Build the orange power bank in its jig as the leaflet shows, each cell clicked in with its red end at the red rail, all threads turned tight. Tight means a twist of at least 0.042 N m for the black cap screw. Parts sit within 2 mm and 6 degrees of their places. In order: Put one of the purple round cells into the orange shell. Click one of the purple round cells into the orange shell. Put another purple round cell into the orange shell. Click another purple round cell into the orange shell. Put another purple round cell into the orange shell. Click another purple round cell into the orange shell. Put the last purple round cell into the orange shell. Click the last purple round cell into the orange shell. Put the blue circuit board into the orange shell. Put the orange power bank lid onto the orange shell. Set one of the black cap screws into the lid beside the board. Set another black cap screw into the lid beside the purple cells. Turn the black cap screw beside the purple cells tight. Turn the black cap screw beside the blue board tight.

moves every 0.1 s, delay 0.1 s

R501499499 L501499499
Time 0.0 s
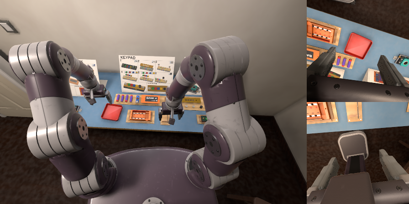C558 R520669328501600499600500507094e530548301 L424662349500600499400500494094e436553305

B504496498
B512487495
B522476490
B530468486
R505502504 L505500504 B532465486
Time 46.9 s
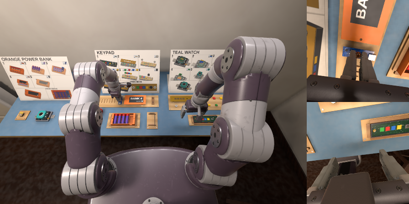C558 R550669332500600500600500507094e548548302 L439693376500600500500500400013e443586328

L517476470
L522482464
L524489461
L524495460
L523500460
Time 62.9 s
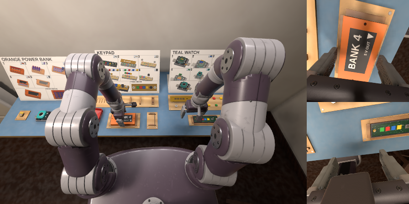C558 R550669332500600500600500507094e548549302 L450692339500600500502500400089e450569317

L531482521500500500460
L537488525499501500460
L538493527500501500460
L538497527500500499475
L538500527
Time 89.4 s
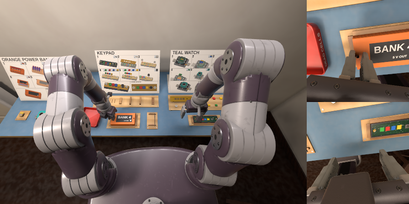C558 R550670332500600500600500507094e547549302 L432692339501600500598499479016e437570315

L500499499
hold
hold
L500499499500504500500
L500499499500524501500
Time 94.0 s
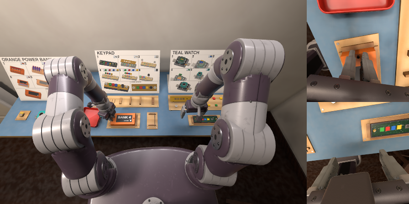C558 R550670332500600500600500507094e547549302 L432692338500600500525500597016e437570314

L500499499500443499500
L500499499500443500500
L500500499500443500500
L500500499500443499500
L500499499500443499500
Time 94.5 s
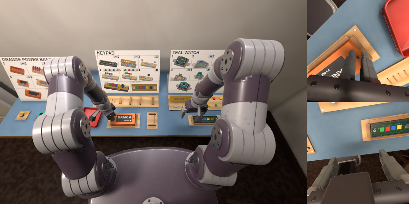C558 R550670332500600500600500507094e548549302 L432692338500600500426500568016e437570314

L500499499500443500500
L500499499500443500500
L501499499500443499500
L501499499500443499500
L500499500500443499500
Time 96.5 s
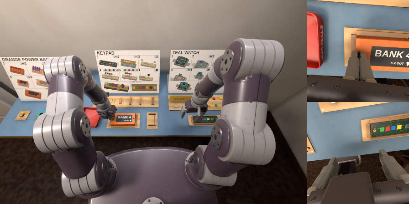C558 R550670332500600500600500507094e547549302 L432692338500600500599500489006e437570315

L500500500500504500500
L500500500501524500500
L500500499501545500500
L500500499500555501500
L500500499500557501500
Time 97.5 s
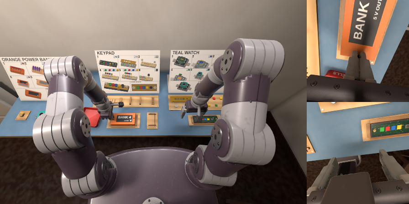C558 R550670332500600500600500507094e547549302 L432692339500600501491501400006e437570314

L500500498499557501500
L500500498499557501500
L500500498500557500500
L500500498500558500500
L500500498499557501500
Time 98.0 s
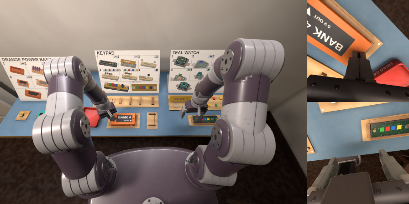C558 R550670332500600500600500507094e547549302 L432692339501600501408501462006e437570314

L499500498499557501500
L499500498500557501500
L499500498500557501500
L499500498500557501500
L499500498500557501500
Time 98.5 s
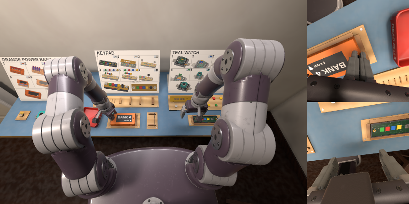C558 R550670332500600500600500507094e547549302 L432692339500600500423500564006e437570314

L499500498500557501500
L499500498500557501500
L499500498500557501500
L499500498500557501500
L499500499500557501500
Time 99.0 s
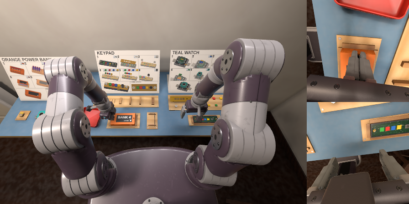C558 R550670332500600500600500507094e547549302 L432692339500600500520500598006e437570314

L499500499500558501500
L499500499500554500500
L499499499500533500500
L499499499500511500500
hold
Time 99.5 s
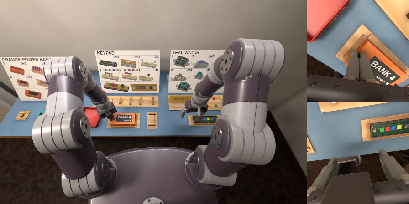C558 R550670332500600500600500507094e547549302 L432692338501600500586500551006e437570314

hold
L499499499500500501510
hold
hold
hold
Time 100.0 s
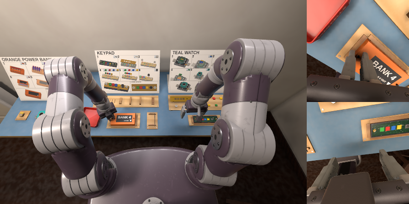C558 R550670332500600500600500507094e548549302 L432692338500600500587500550016e437570314

L501500500500496500500
L501500500500476500500
L500499499501454499500
L500499499501445499500
L500499499500443500500
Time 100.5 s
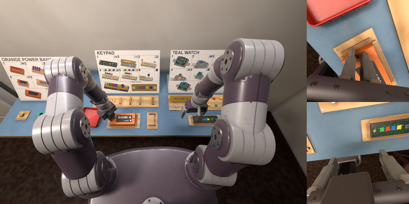C558 R550670332500600500600500507094e547549302 L432692338500600500555499584016e437570314

L500499499499443500500
L500499499500443499500
L500499500500443500500
L500499499500443500500
L500500499500443499500
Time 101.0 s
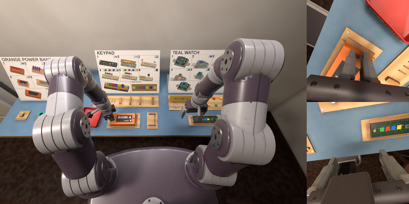C558 R550670332500600500600500507094e548549302 L432692339500600500452500588016e437570314

L500500499500443499500
L500499500500443500500
L500499500500443500500
L501499499500443499500
L500499499500443499500
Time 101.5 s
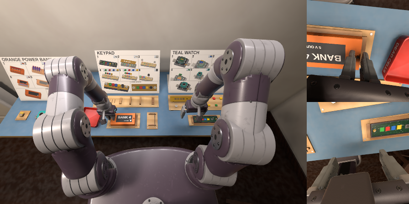C558 R550670332500600500600500507094e547549302 L432692339500600500400500498016e437570314

L500499499500443500500
L500499499500443500500
L500499499500443499500
L500499499500443499500
L500500499500443500500
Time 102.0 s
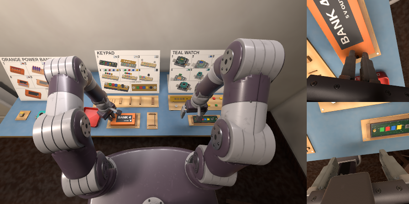C558 R550670332500600500600500507094e547549302 L432692339500600500455500411016e437570314

L500500499500443500500
L501499500501443500500
L500499500501443500500
L500499499500443499500
L500499499500443499500
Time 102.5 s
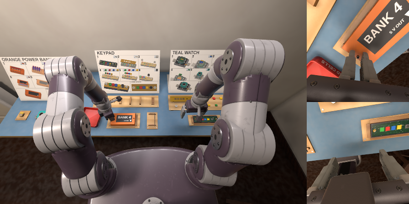C558 R550670332500600500600500507094e547549302 L432692339500600500558500418016e437570314

L500499499500443500500
L500499499500447500500
L500499499500467500500
L500500499500489500484
hold
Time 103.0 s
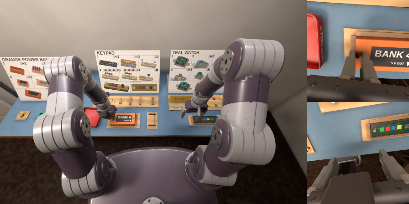C558 R550670332500600500600500507094e547549302 L432692339500600500599500489015e437570315

hold
L500499499
L500499499500504500500
L500499499500524500500
L500499499500545500500
L500499499500555501500
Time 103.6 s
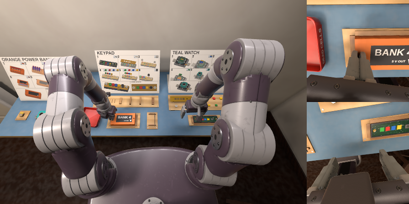C558 R550670332500600500600500507094e548549302 L432692339500600500596500473006e437570314

L500499499501557501500
L500499499500557500500
L500499499500557500500
L500499499500557500500
L500499499500557500500
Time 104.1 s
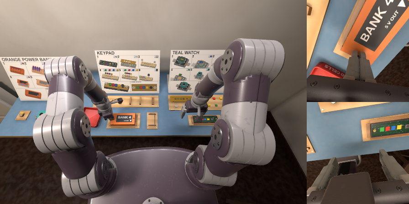C558 R550670332500600500600500507094e548549302 L432692339500600500523500403006e437570314

L500499499500557501500
L500499499500557501500
L500499499500557500500
L500499499500557500500
L500499499500557501500
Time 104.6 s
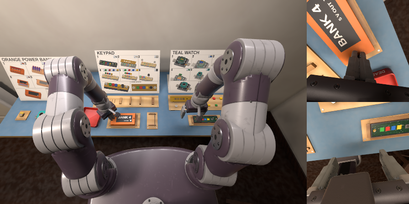C558 R550670332500600500600500507094e547549302 L432692339501600500425501434006e437570314

L500499499500557501500
L500499499500557501500
L500499499500557501500
L500499499500557501500
L500499499500557500500
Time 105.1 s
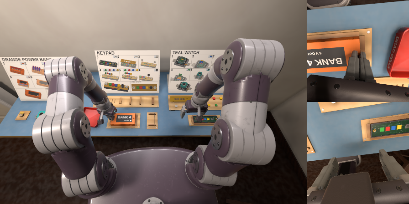C558 R550670332500600500600500507094e548549302 L432692339500600500407500536006e437570314

L500499499500557500500
L500499499500557501500
L500499499501557501500
L500499499501557500500
L500499499500557500500
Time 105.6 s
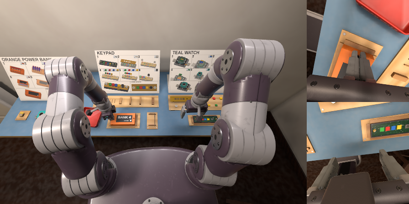C558 R550670332500600500600500507094e547549302 L432692339500600500488500599006e437571314

L500499499500557501500
L500499499500557501500
L500499499500553500500
L500499499500533500500
hold
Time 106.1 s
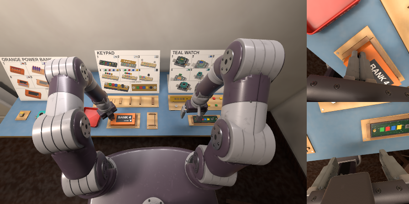C558 R550670332500600500600500507094e547549302 L432693339500600500581500559006e437571314

hold
hold
L500499499501500500510
hold
L500499499500500500500
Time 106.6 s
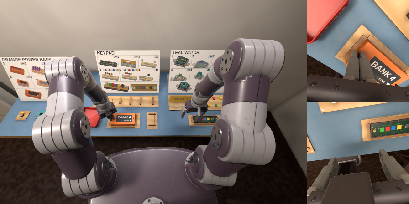C558 R550670332500600500600500507094e548549302 L432693339500600500586500550016e437571314

hold
L500499500500487500500
L500499499500464500500
L500499499500448499500
L500499499500443499500
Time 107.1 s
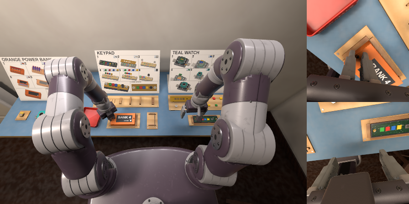C558 R550670332500600500600500507094e548549302 L432692339500600500571500570016e437571314

L500499499500443500500
L500500499500443500500
L500500499500443500500
L500499499500443500500
L500499499500443499500
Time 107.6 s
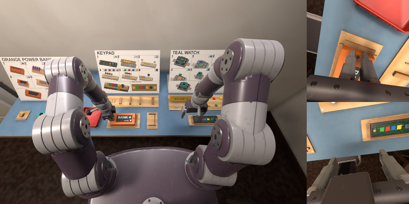C558 R550670332500600500600500507094e547549302 L432693338500600500471500596016e437571314

L500499499500443499500
L500499499500443500500
L500499500500443500500
L500499500500443499500
L500499499500443499500
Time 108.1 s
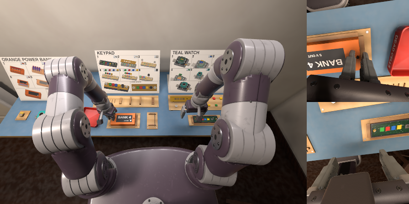C558 R550670332500600500600500507094e548549302 L432692339500600500402500519016e437570314

L500500499500443499500
L500500499500443500500
L500499499500443500500
L501499499500443499500
L501499499500443499500
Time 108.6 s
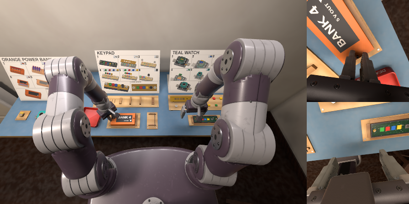C558 R550670332500600500600500507094e548549302 L432692338500600500437500422016e437570314

L500499499500443500500
L500499499500443500500
L500499500500443500500
L500499500500443500500
L500499499501443500500
